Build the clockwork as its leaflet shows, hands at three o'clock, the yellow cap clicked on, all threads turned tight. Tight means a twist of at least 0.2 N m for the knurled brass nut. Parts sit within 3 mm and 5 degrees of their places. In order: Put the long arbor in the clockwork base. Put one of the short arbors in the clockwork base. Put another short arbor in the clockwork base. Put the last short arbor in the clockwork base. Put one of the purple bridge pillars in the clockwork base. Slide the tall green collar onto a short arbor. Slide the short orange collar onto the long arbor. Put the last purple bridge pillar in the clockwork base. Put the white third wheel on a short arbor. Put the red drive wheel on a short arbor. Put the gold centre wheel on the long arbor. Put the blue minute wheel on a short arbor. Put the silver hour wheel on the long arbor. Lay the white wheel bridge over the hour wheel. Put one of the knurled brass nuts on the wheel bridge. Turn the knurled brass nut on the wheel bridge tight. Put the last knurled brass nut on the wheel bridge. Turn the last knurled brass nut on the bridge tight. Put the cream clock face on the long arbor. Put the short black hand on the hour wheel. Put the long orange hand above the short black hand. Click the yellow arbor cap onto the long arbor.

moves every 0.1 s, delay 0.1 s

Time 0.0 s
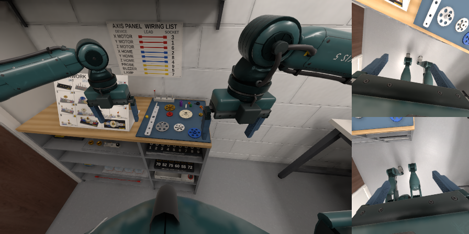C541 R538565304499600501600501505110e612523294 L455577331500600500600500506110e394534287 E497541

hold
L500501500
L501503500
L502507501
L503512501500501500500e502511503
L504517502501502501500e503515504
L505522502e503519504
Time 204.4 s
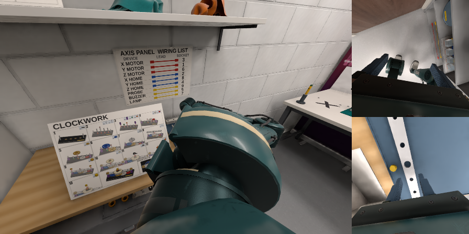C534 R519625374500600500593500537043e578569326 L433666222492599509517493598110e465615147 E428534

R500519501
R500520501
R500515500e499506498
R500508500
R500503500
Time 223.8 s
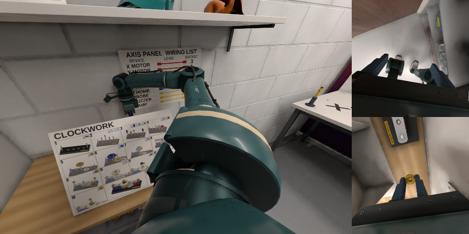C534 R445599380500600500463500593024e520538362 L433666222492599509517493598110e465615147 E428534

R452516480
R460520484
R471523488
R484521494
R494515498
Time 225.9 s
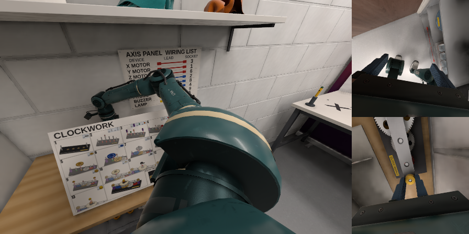C534 R423616372499600500465500594024e495539358 L433666222492599509517493598110e465615147 E428534

R500502501501556500500
R500502501501556500500
R500502501501556500500
R500502501502557500500
R500502502502558500500
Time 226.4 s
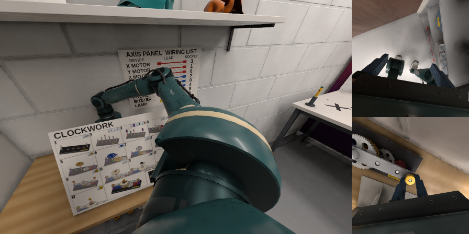C534 R423616371499600500558500582024e494538358 L433666222492599509517493598110e465615147 E428534

R501502502502557500500
R501502502501556499500
R501502502501557499500
R501502502502558499500e497498499
R502502502502557499500
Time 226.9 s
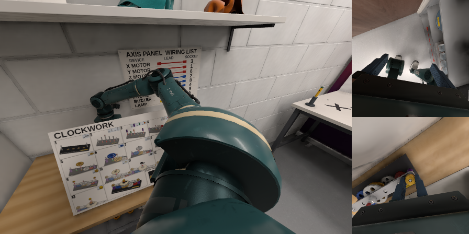C534 R423616371500600500600500505024e494539358 L433666222492599509517493598110e465615147 E428534

R502502502502557499500e497495498
R502502502501557499500
R503502502501558499500e501505501
R503502502501553500511
R503502502501535499500
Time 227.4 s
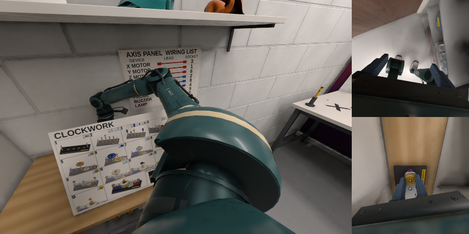C534 R423617371501600500549499413025e493539358 L433666222492599509517493598110e465615147 E428534

hold
hold
R500500500500496500500
R500500500500477500500
R500500500500457500500
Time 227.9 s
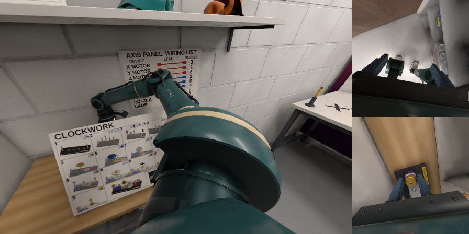C534 R424618372502600500535499406035e493540358 L433667222492599509517493598110e465615147 E428534

R500500500499445500500e501499500
R500500500499443500500
R499499500499443500500
R500500500499443500500
R500500500499443499500e501501500
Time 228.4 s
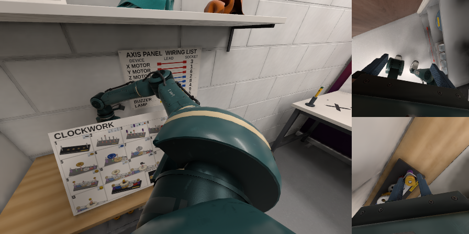C534 R424617372501600501597500476035e494540358 L433666222492599509517493598110e465615147 E428534

R500500500499442499500
R499500499499442500500
R501501500499443500500e503502501
R501500500499443499500
R500499500499442499500
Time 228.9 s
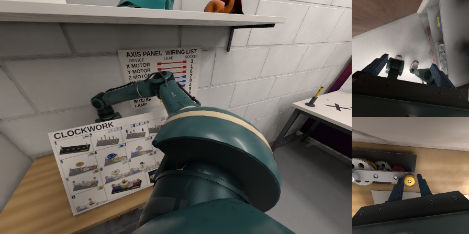C534 R424617372500600501571499570035e495541358 L433666222492599509517493598110e465615147 E428534

R499500500499442500500e501501500
R500501500499443500500
R500500500499443500500
R500500500499443499500e500499499
R500500500499442500500
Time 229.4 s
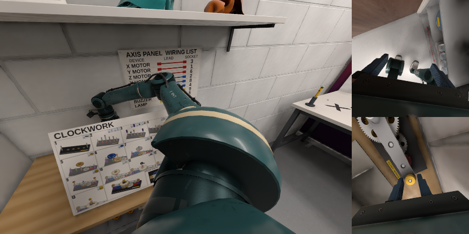C534 R424617372499600500477500597035e495542359 L433666222492599509517493598110e465615147 E428534

R499500500499446500500
R501500500500466500500
R500500500500486500500
hold
hold
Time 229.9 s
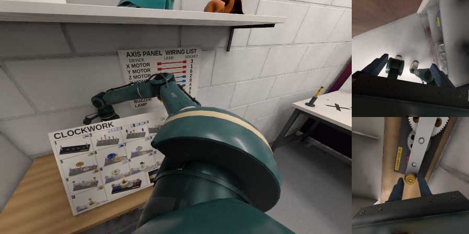C534 R424617372500600499424500565035e495543359 L433666222492599509517493598110e465615147 E428534

hold
hold
R499499500
R498498500500500501465
hold
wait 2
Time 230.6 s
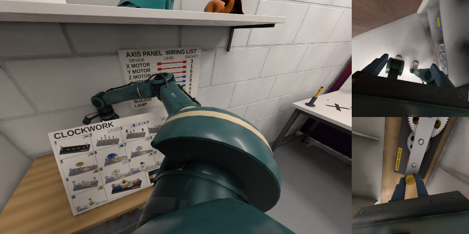C534 R423616371499600499424500565025e495543359 L433666222492599509517493598110e465615147 E428534

R500500501501504500500
R500500501501523500500
R500500501501544500500e499495499
R500500501502555500500
R500500501502557500500
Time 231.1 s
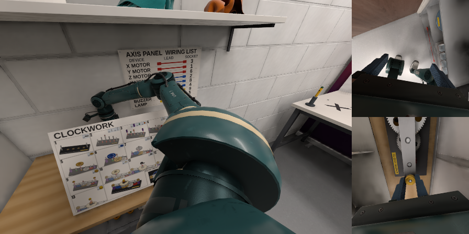C534 R423616371499600500457500590025e495542359 L433666222492599509517493598110e465615147 E428534

R500500501502557500500
R500500501502558500500e498496499
R500500501502558500500
R500500501502558500500
R500500501502557499500
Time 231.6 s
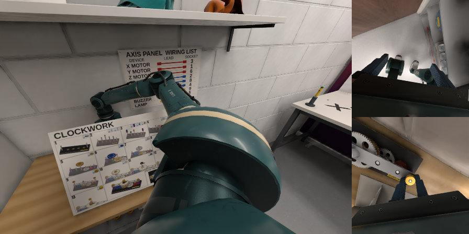C534 R423616371500600500546500589025e494541358 L433666222492599509517493598110e465615147 E428534

R501500501502557499500e496498499
R501500501502558499500
R501500501502558499500
R501500501502558498500e495496498
R501500501502558498500
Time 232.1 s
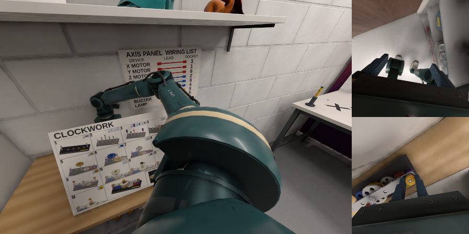C534 R423616371501600500600499496025e494541358 L433666222492599509517493598110e465615147 E428534

R501500501501558498500
R501500501501558499500
R501500501501557499500e498497499
R501500501501554499510
R501500501501535499500
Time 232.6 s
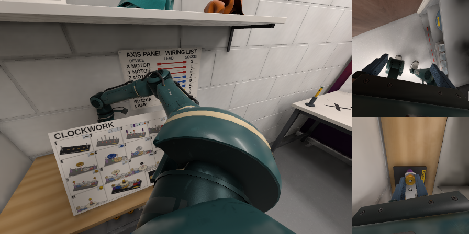C534 R423617371502600499557498418025e493540358 L433666222492599509517493598110e465615147 E428534

hold
R500500499
R500500499500496500500
R500500500500477500500
R500500500499456500500e499501500
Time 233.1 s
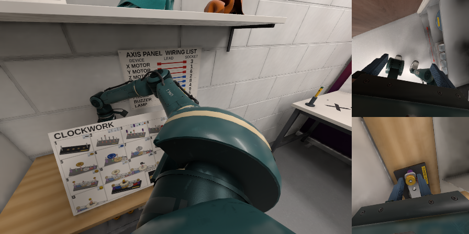C534 R423617371502600499531498405035e493540358 L433666222492599509517493598110e465615147 E428534

R500500500499445500500
R500500500499444500500
R500500500499443500500e500499500
R500500500499443500500
R500500500499443500500
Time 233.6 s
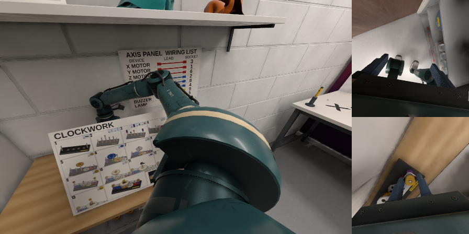C534 R423617372502600501597498476035e493540358 L433666222492599509517493598110e465615147 E428534

R500501500499443500500
R500500501499443500500
R499500500499443500500e501499500
R499500500499443500500
R499500500499442500500
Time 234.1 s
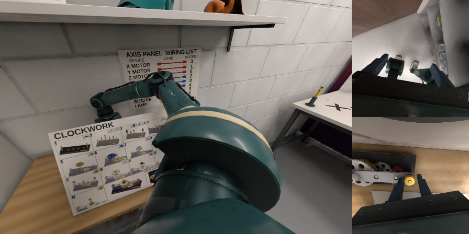C534 R423617372501600502578498562035e494541358 L433666222492599509517493598110e465615147 E428534

R500500500499442499500
R501500500499443500500e501501501
R500500500499444500500
R500500500499443500500
R500501500499442500500e501501500
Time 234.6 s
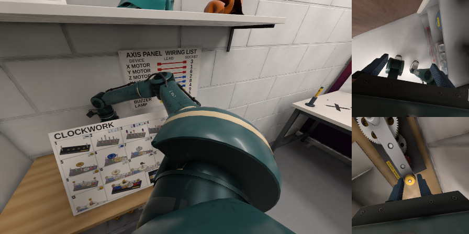C534 R423617372499600501477499597035e495542359 L433666222492599509517493598110e465615147 E428534

R500500500499447500500
R500499500500466500500
R500500500500486500500
R500500500
hold
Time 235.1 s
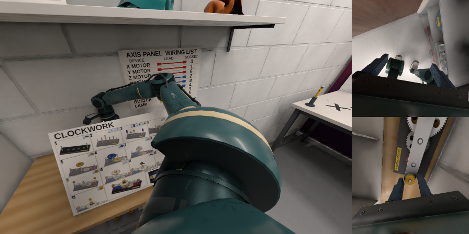C534 R423617372499600500425499566035e495543359 L433666222492599509517493598110e465615147 E428534

hold
hold
R500500500500500500465
hold
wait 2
R499500500500504500500
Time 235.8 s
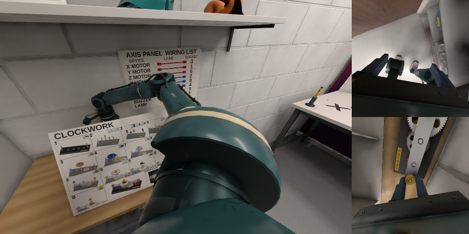C534 R423617372499600500425499566025e495543359 L433666222492599509517493598110e465615147 E428534

R499500500500523500500
R499500500500544500500
R499500500501555500500e500497499
R499500500501558500500
R499500501501558500500
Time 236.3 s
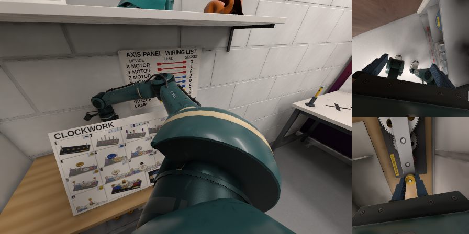C534 R423617371499600500467500594025e495543359 L433666222492599509517493598110e465615147 E428534

R499500501501558501500e499497500
R499500501501557501500 Le500499500
R499500501502557500500e498497499
R499500501502558500500
R500500501502558500500e498495499
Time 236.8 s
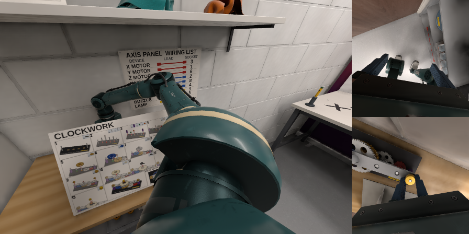C534 R423617371500600500563500577025e495542358 L433666222492599509517493598110e465615147 E428534

R500500501501559500500
R500500501501558500500
R500500501501558500500
R500500501501558500500e497495499
R500500501501558499500
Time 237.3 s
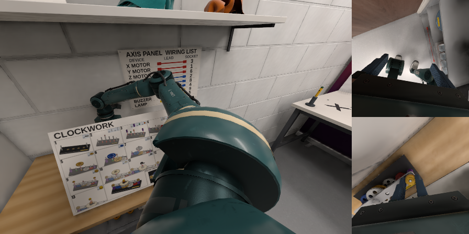C534 R423617371500600500599500485025e494541358 L433666222492599509517493598110e465615147 E428534

R501500501501557499500
R501500501501557499500
R501500501501554500510
R501500501501535500500
Re498496499
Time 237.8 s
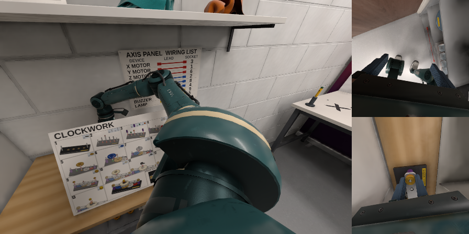C534 R423617371500600500540499408027e494540358 L433666222492599509517493598110e465615147 E428534

hold
R499500499500496499500
R500500500500477499500
R501501500500457500500
R501500500499446500500
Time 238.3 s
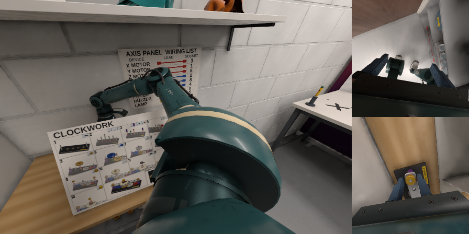C534 R423616371501600500540500408035e493538358 L433665222492599509517493598110e465615147 E428534

R500500500499443500500e501502501
R499500500499443500500
R500500500499443500500
R500501500500443500500e501500500
R500500500500442500500
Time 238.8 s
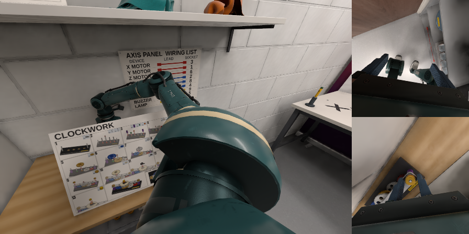C534 R423618372501600500599500484035e494542358 L433667222492599509517493598110e465615147 E428534

R499499500500443500500
R500499500499443500500
R500500500499443499500e499501500
R500501500500443499500
R499500500500443500500
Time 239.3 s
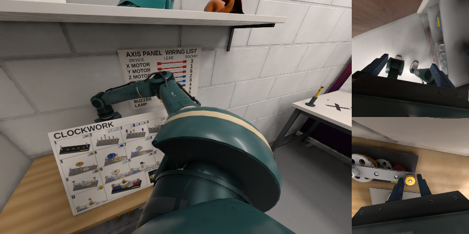C534 R423617372500600501565500576035e495541358 L433666222492599509517493598110e465615147 E428534

R501500500499442500500e502502501
R501500500499443500500
R500500500499444500500
R500501500500443500500e499500500 Le500501500
R499500500500446500500
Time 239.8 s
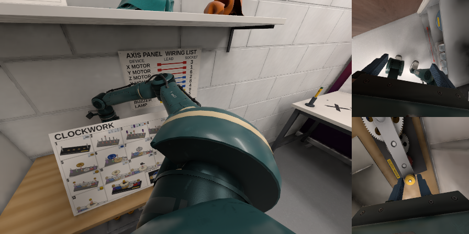C534 R423618372499600500469500595035e495543359 L433667222492599509517493598110e465615147 E428534

R499499499500466500500
hold
R500500500500498500500
hold
hold
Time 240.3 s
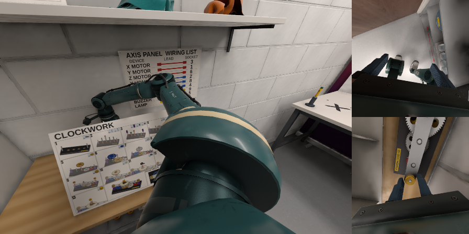C534 R423617371499600500427499568035e495543359 L433667222492599509517493598110e465615147 E428534

hold
R500500500500500500465
hold
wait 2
R500500500500504500500
R500500500500523500500
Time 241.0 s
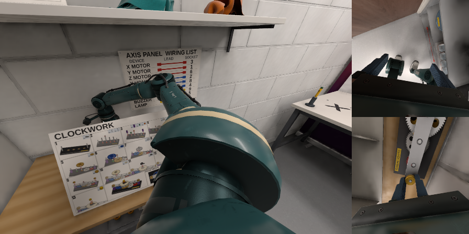C534 R423617371499600500427500568024e495543359 L433667222492599509517493598110e465615147 E428534

R500501501501544500500
R500501501501555500500e499498499
R500501501501557500500
R500501501501557500500
R500501501501557500500e498495499
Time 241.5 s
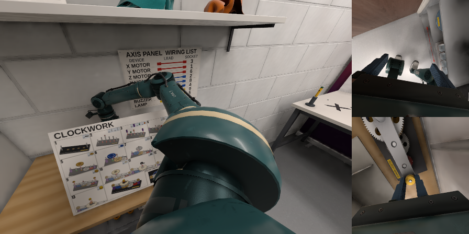C534 R423617371499600500490500599024e495542359 L433666222492599509517493598110e465615147 E428534

R500501501501558500500
R500501501501558500500
R500501501502557500500
R500501501502557499500
R500501500501558499500e497495498
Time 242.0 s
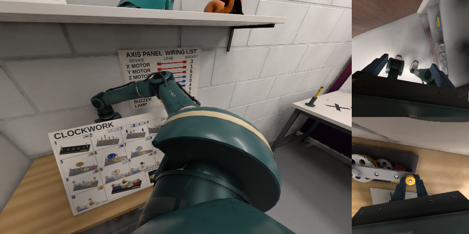C534 R423617371499600500573501568024e495541358 L433666222492599509517493598110e465615147 E428534

R500501500501558500500
R500501500501558500500
R500501500501557500500
R500501500501558500500e497496499
R500501500501557500500
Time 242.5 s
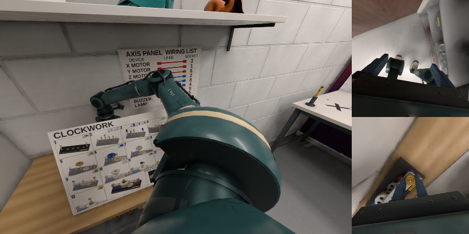C534 R423616371500600500593500463024e494540358 L433665222492599509517493598110e465615147 E428534

R500501500501557500500
R500501500500554500511
R500501500500536500500
hold
hold
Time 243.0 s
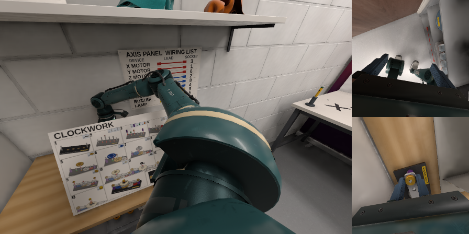C534 R423617371501600499528499404034e493540358 L433666222492599509517493598110e465615147 E428534

R500499500500496500500
R500499500500477500500
R500500500500457500500e499499500
R500500500500446500500
R499500500500443500500
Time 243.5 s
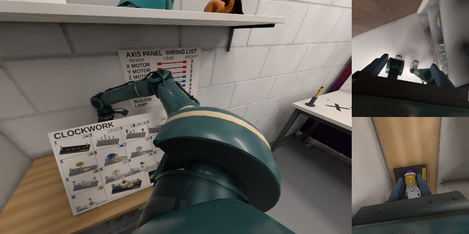C534 R423617371501600500554499416035e493540358 L433666222492599509517493598110e465615147 E428534

R500501501499443500500
R500500500499443500500e500499500
R500500500499443500500
R499499500500443500500
R500500500500443499500
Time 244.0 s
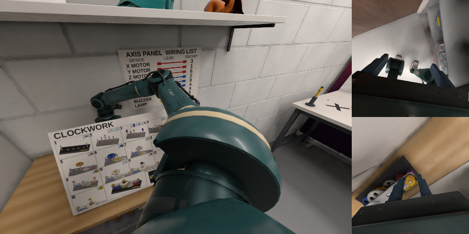C534 R423617371500600501600500502035e494540358 L433666222492599509517493598110e465615147 E428534

R500500500500444499500e500501500
R500500500499443500500
R500500500499443500500
R501501500499443500500e501502501
R500500500500444500500
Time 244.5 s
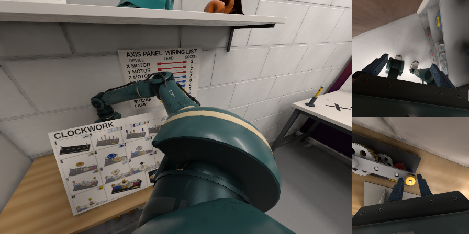C534 R423617372499600501551500586035e495542358 L433666222492599509517493598110e465615147 E428534

R500500500500444500500
R500500500500443500500e499501500
R500500500499443499500
R500499500499447500500
R500500500500466500500
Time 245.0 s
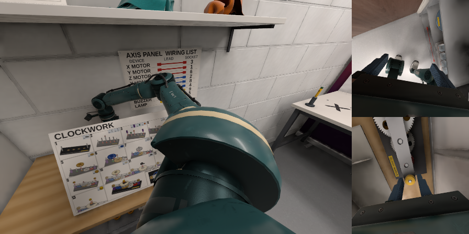C534 R423618372499600500463499593035e495543359 L433667222492599509517493598110e465615147 E428534

R500501500500487500500
hold
hold
R500499500
R500499500500500500465
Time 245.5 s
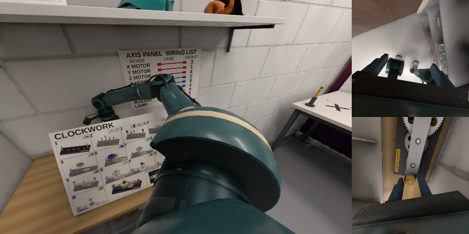C534 R423618371499600499429500571035e495544359 L433667222492599509517493598110e465615147 E428534

hold
hold
hold
hold
hold
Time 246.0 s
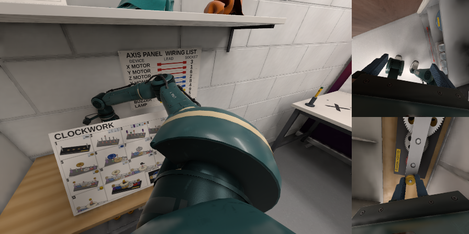C534 R423618371499600499429500571025e495544359 L433667222492599509517493598110e465615147 E428534

R500500500500504500500
R500500500501523500500
R500500500501543500500e500497499
R500500501501554500500
R500500501501556500500
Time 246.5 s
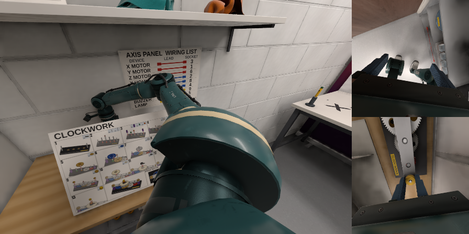C534 R423617371499600500463500593025e495543359 L433666222492599509517493598110e465614147 E428534

R500500500501556500500e499495499
R500500500502556500500
R500500500502557500500
R500500500501556500500
R500500500501556500500e498496499
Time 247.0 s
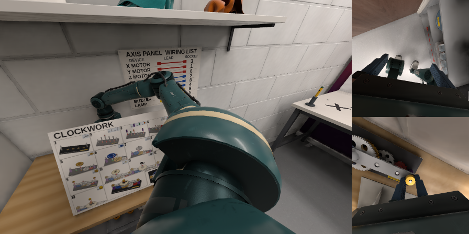C534 R423617371499600501559500581025e495541358 L433666222492599509517493598110e465615147 E428534

R500500500501556500500
R500500500501556500500
R500500500501556499500
R500500500501557499500e497499499
R500500500501557500500 Le500501500
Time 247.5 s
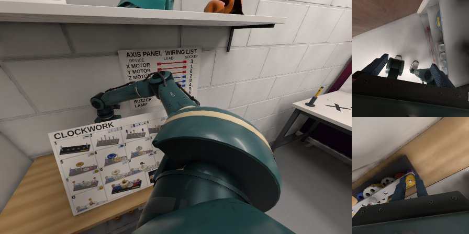C534 R423617371500600501600500494025e494541358 L433666222492599509517493598110e465615147 E428534

R500500500501557500500e497497499
R500500500501556500500
R500500500501556500500e497495499
R500500500501553500510
R500500500501534500500
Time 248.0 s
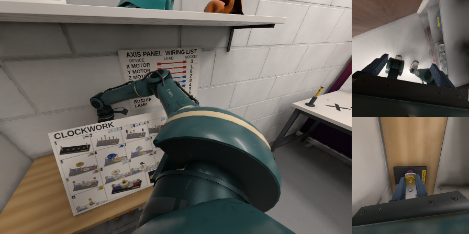C534 R423617371502600500548499412025e493540358 L433666222492599509517493598110e465615147 E428534

hold
R500501500500502500500
R500500500500496500500
R500500500500477500500
R500500500499457500500
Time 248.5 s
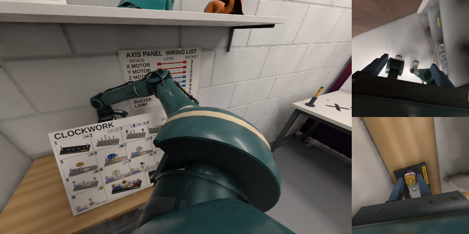C534 R423618371502600500531499405035e493540358 L433666222492599509517493598110e465615147 E428534

R500500500499445500500e500500500
R500500500499443500500
R500500500499443500500
R500500501499443500500
R500500501499443500500e501499500
